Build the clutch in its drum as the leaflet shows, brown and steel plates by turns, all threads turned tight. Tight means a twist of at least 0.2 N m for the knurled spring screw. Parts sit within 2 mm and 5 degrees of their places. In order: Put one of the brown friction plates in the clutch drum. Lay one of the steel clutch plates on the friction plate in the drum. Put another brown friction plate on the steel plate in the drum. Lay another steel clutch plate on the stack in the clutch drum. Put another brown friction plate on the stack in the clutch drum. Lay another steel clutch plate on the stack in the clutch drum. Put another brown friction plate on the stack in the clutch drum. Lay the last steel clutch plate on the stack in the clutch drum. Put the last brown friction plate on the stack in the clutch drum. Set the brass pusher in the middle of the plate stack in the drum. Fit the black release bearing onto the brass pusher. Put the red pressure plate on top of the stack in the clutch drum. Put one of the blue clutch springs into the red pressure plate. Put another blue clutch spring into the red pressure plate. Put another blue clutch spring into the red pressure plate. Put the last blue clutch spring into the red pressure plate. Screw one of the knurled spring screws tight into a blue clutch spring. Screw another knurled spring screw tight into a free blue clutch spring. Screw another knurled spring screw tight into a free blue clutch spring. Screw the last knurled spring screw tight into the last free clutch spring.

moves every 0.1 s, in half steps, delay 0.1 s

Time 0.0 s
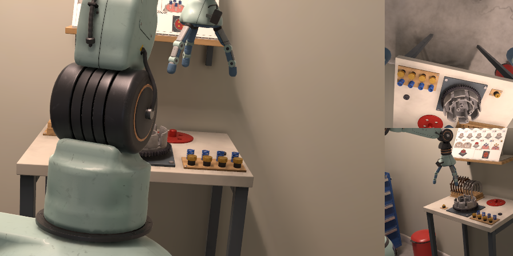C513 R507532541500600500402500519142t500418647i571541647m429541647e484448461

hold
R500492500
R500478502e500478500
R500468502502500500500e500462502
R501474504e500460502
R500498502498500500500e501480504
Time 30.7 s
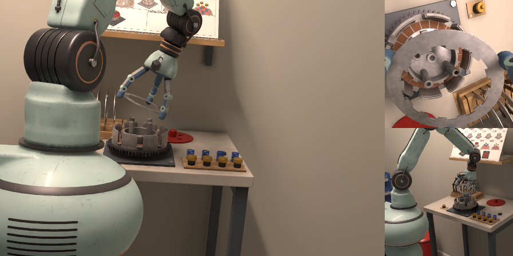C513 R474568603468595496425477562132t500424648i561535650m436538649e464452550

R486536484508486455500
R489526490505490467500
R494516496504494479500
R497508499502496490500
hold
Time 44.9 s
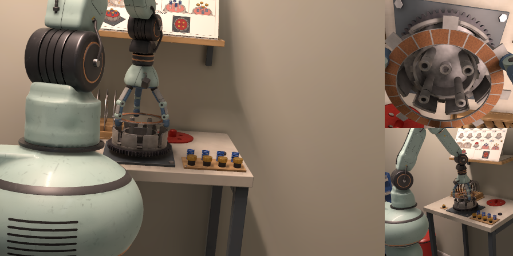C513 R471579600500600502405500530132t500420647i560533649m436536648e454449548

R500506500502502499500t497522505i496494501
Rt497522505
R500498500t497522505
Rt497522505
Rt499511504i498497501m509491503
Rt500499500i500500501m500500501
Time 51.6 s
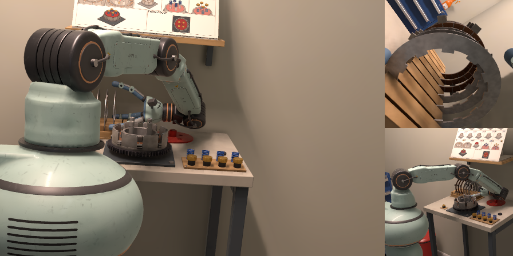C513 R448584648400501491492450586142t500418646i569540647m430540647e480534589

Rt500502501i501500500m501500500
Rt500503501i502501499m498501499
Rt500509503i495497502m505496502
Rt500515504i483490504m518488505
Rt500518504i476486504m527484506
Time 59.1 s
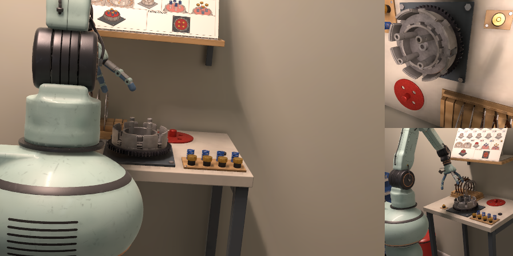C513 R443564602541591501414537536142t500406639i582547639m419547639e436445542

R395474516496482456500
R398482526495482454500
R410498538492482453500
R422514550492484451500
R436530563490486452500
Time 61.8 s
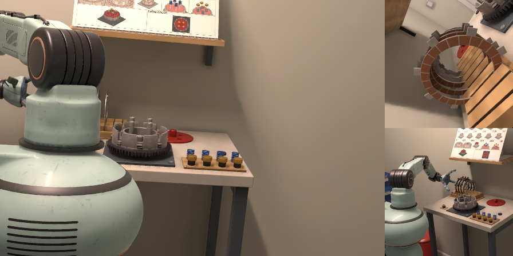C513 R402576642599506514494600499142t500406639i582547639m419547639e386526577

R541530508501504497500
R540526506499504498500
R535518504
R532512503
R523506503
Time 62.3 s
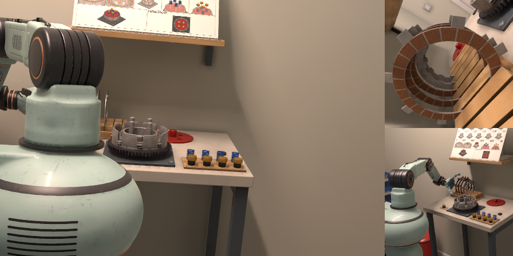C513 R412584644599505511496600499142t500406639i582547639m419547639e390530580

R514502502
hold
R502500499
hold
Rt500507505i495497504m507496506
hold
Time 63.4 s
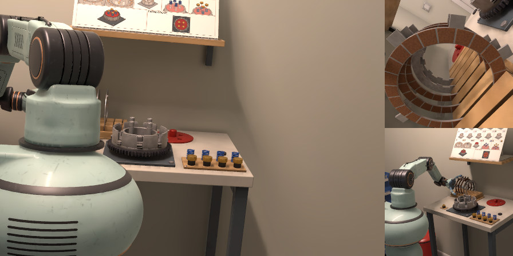C513 R415584644599505511495600499142t500413644i576544643m424543644e392529581

Rt500497499i504502499m495503499
Rt500492497i513507496m489506496
Rt500492497i516509494m488506495
Rt500497499i507503497m492504496
Ri501500499
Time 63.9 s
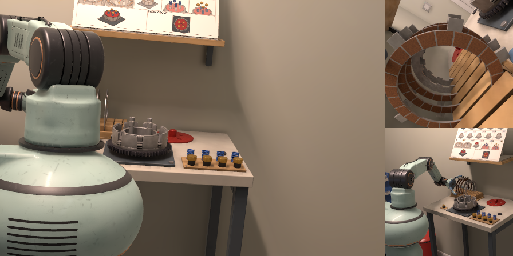C513 R415584644599505511495600499142t500414645i574543645m426543645e392529581

Rt500501501i498499501
Rm500501500
Rt500501500m502500500
Rm503500501
Rt500502501i498499501m505498503
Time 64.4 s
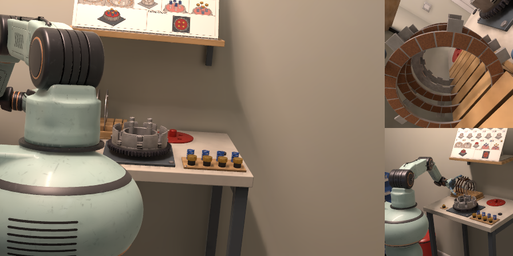C513 R415584644599505511495600499142t500414645i574543645m422544643e392529581

Rm505498503
Ri496497502
Rt500508502i488493505m511494504
Rt500513504i481489506m517490506
Rt500518505i475486505m524486506
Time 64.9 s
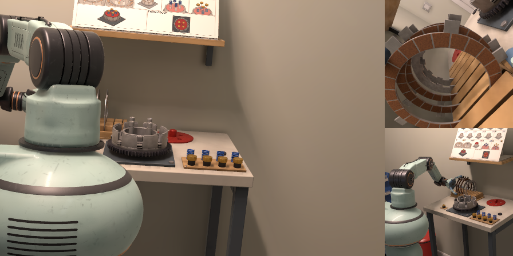C513 R415584644599505511495600499142t500418647i569540647m429541647e392529581

Rt500517504m521487505
Rt500516504i489493501
Rt500519504i489492501m521484505
R500502500i488492501m520483504
Rt500518504
Ri488491502m519482505
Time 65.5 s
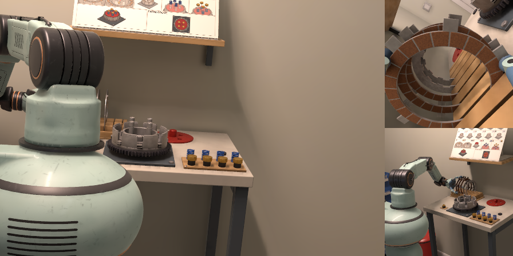C513 R415584645599505511495600500132t500422648i558534650m435539648e392529581

hold
Rt499518504m518481504
hold
R500496500
R500488500t499519504i489492501m518481504
R501474497t499519504i489491501m517480504
R500458496t499519504i490491502m517479504
R501452482t499519504
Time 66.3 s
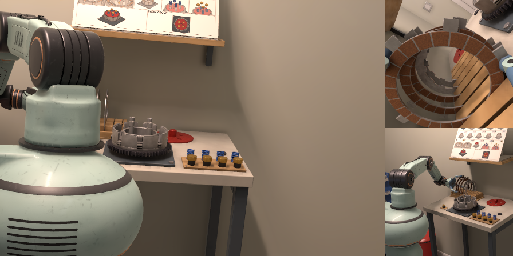C513 R415582644599505511495600499132t500421647i558534650m434538649e392526581

R505454461t498519505i491491502
R505458441502500504500t498519505
R501462428500500511500t498519505i492491502m517479504
R499466419502502523500t498520504i492492501
R501466414502504539500t498520504i493492501
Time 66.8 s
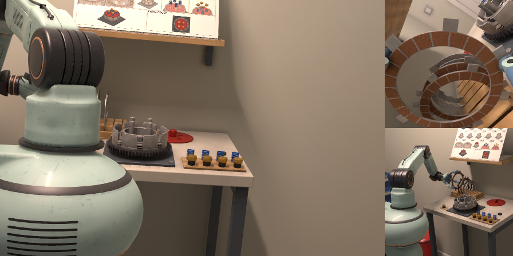C513 R416570633599508512492600499132t500420647i558534650m434537649e391504576

R509466411502506549500t498520504
R520468412503508556500t498520504i494492501
R538474422504508557500t498520504m516479503
R557480436502510558500t498520504
R575490452501514556500t498520505i494491502
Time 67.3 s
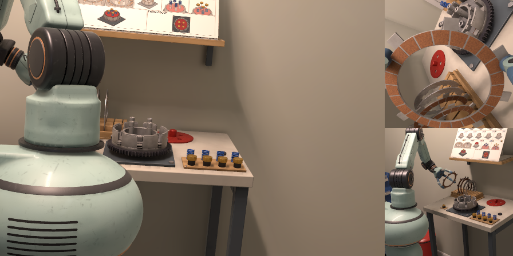C513 R419564612589544511455589503132t500421647i558534649m434536649e403468560

R592500466501516556500t498520505
R604510478501516556500t498520505i495491502
R611514484500516555500t497521504
R613518487500518555500t497521505i495492501
R610522493502518554500t497521505
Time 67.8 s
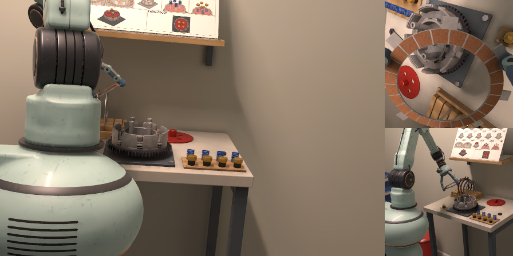C513 R445566600552586502415551513132t500420647i559533650m435536649e431448545

R603528496503516551500t497521505m516481504
R593536498502514549500t497522505
R572536501503510540500t497522505i495492501
R547530503503506527500t497522505
R524520500503504516500t497522505
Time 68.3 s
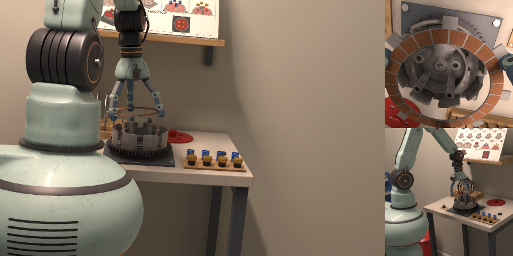C513 R467574599510599499404510526132t500420647i559533650m435536649e450447544

R506508499501502506500t497522505m515481503
Rt497522505i496492501
Rt497522505
Rt497522505
Rt497522505
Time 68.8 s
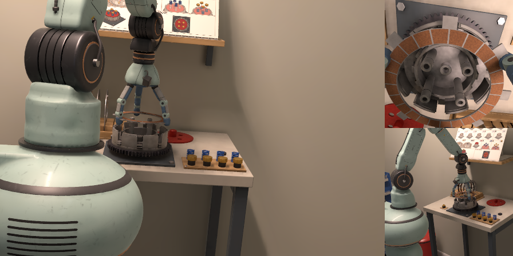C513 R472577599500600500404500529132t500420647i560532649m435536649e454448547

Rt497522505
Rt497522505
R499500498t497522505i496491501
Rt497522505
Rt497522505
Rt497522505m514481503
Rt497523505
R499506503501502497500t497523505
R497512503503504497500t497523505
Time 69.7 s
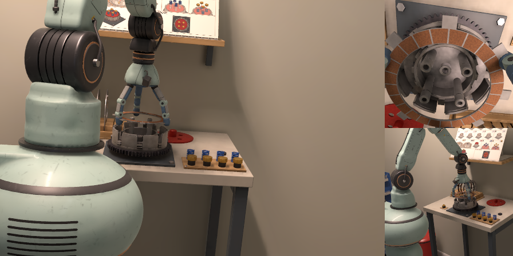C513 R472577599500600500404500528132t500420647i560532649m436536649e454448546

R495514504503504497500t497523505
R497514503503504497500t497523505
Rt497523505
Rt497523505
Rt497523505
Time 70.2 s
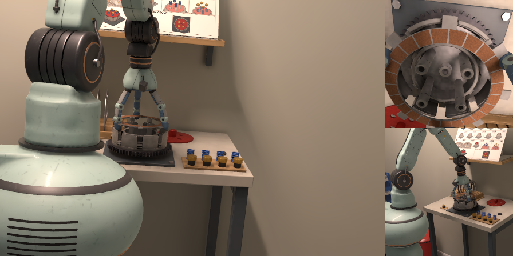C513 R471580600503600502405502532132t500420647i560532649m436536649e453449548

Rt497523505
Rt498517504i496494501m510487503
Rt499506502i499498500m503495501
Rt500499500i501500500m499500500
Rt500497500i503501501m497501500
Rt500496499i505502500m495502498
Rt500494497i512508496m490506494
Rt500496497i511508495m492505495
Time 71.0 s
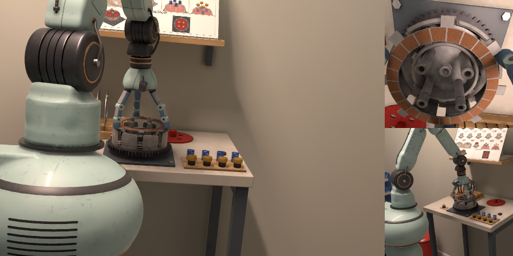C513 R471580600503600502405502532140t500416646i564534650m433538649e453449548

Rt500498498i508507495m495504497
Rt500501500i504504497
hold
hold
Ri501501500
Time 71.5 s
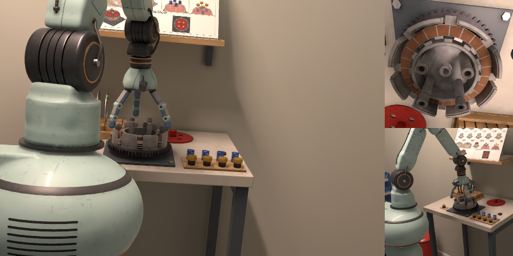C513 R471580600503600502405502532142t500413644i575543644m425543644e453449548

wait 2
R500490500
R503480501499502503500t500498499i502501499m498501499
R510470507497506512500
R516466512495510524500
R525470522494514536500
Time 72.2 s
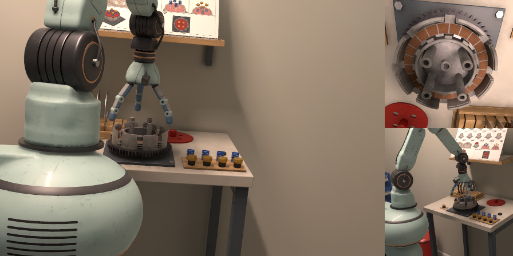C513 R472576600499600501406499534142t500412643i577544644m424544643e454448546

R529478526492518545500
R533482529491520550500
R533484529491520550500
R533484529491520550500
R530486528491520550500
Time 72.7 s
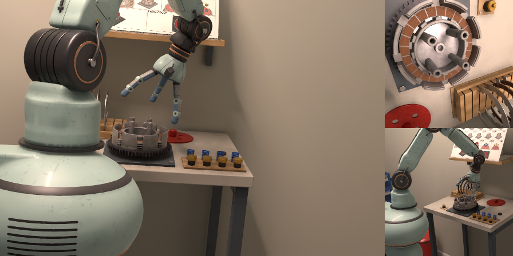C513 R478569607459591498420465549142t500411643i577544643m424544643e468456554

R528486529490518551500
R525488533490518551500
R520490541488518551500
R515494548486518552500
R504500557485514550500
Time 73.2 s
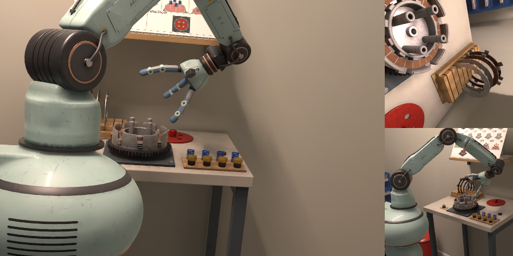C513 R485564618419559501456440567142t500411643i577544643m424544643e487474564

R490504566483512551500
R469510573480508548500
R448518575478506545500
R427528572479502538500
R412534567481498530500
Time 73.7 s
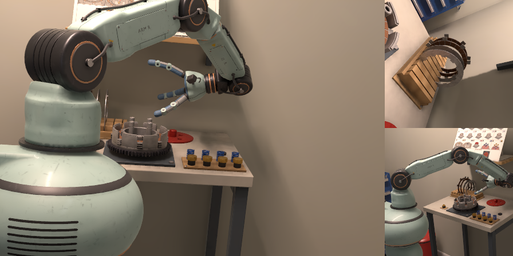C513 R478565636402520501489441580142t500411643i577544643m424544643e495503576

R406542555484496518500
R408548543487494510500
R430538529492494506500
R457524517495496504500
R481512506
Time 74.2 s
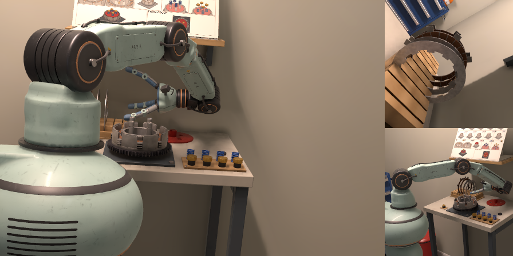C513 R457574648400506494491449585142t500411643i577544643m424544643e485524586

hold
hold
hold
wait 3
R494506501498500501500
R487512499497498503500
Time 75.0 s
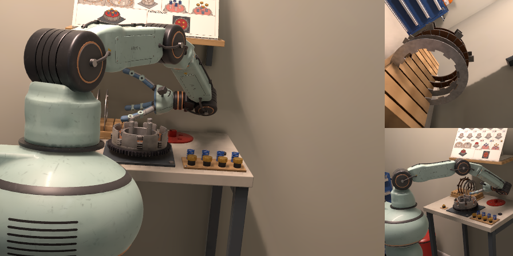C513 R455575648400506494492449586142t500411643i577544643m424544643e484525587

R476522500498496505500
R467528499498496505500
R462530499498498505500
R462524497500498504500
R465516496
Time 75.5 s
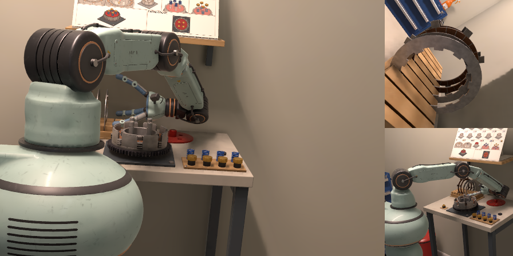C513 R449581648400502491492451587142t500411643i577544643m424544643e481531589

R468510497
R479504498
R487504499
hold
hold
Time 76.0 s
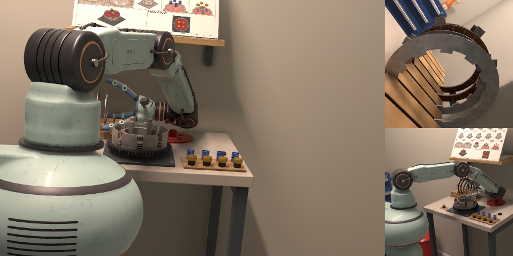C513 R441583647400501491492450586142t500411643i577544643m424544643e477530590

Rt500505503i495498503m504498503
Rt500507503i491495504m507496503
Rt500504502i496498502m504498502
Rt500506502i491495503m508495503
Rt500501501i500500501m501500501
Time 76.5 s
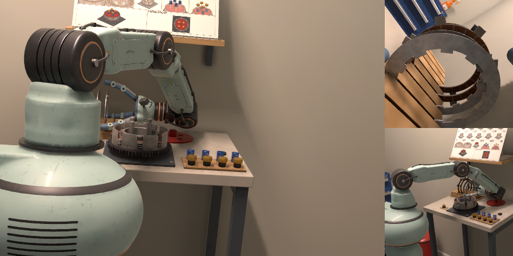C513 R441583647400501491492450586142t500417646i571541646m429541646e477530590

Rt500501500i495497502m505497503
Rt500498500i499500500m501499501
Rt500506502i490494503m511494503
Rt500514504i482490504m519489504
Rt500519505i477487504m525486504
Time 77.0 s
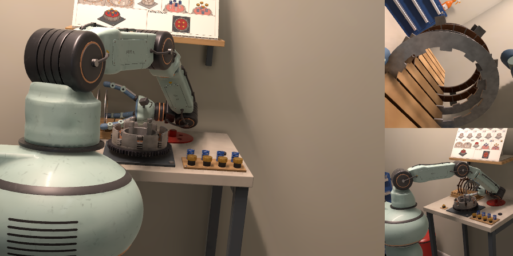C513 R441583647400501491492450586141t500418647i565538648m433539648e477530590

Rm520487504
Rm519486503
Ri483490502
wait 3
R498492501
R497482499
R498468496
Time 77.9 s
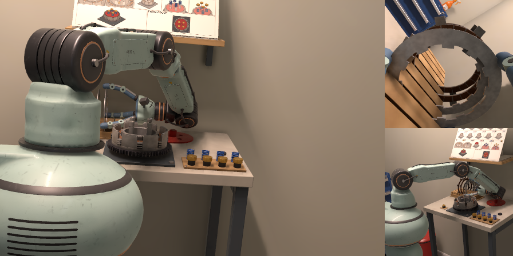C513 R441583648400501490491450586132t500420648i559534650m436537648e477530590

R501456493
R503454477i484489502m519486503
R504456459
R509462441501500497500
R516466427505502491500
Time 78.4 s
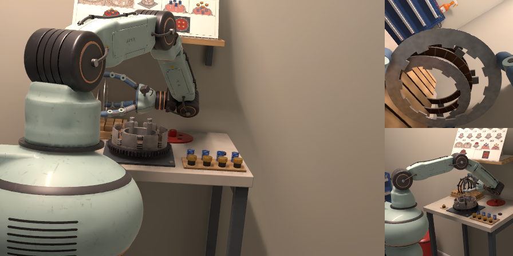C513 R442572643400501491492450586132t500420648i559534650m436536648e477515589

R522468416510506478500
R527466414514506468500
R529462417516504458500
R529460428518502451500
R529460441517498449500i485489502m518486503
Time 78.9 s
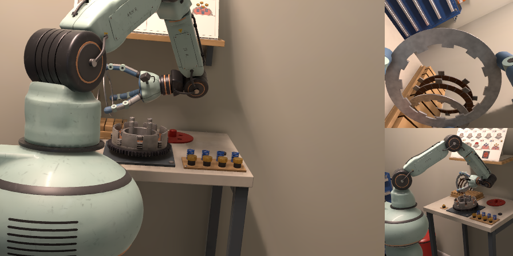C513 R447565623402519497487445583132t500420648i559534650m436536648e479483575

R530466454514494448500
R533478466510490448500
R534490474508486448500t500512500i487495498m515494499
R536504478508484448500t500510499i490497498m512497498
R532510484507488456500t500490496i515511496m486511496
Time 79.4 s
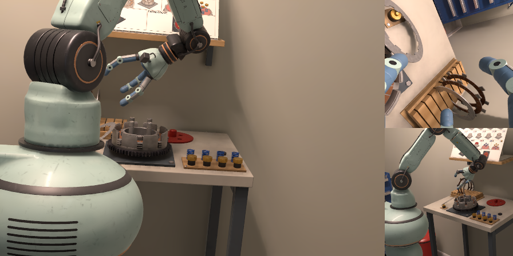C513 R456558609424565499455449573091t500438652i543523651m455522651e470458557

Rt500497495i513508496m488508496
R504502498499498494500t500488497i520511497m480512497
Rt500493498
hold
hold
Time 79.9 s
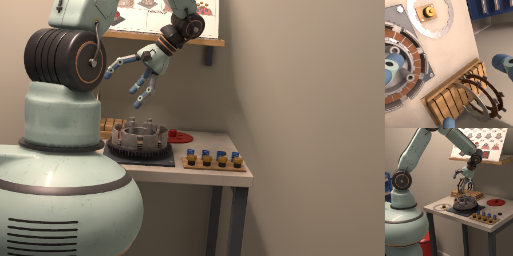C513 R461560607439579497442458569120t500431647i558533647m442533647e466454552

hold
Rt500501500
B498498500
B493492500
B487485500
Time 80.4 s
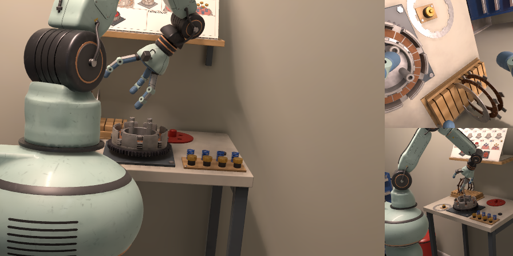C513 R461560606439579497442458569125t500429646i561535647m439535647e466454552

B481478500
B477472500
B473468500
B471467500
B471466500
